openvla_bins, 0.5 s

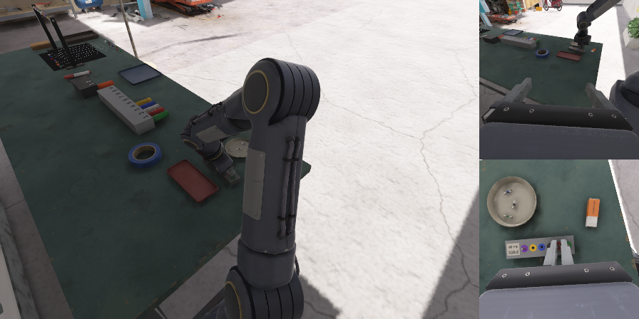R -32 37 804, 34 48 81, 56 58 -59, 8. L -409 197 359, 34 -31 89, 91 36 -22, 110. Camera 630, 0 -71 -70

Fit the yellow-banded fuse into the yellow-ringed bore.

128 126 126 128 128 128 0 128 128 128 128 128 128 255
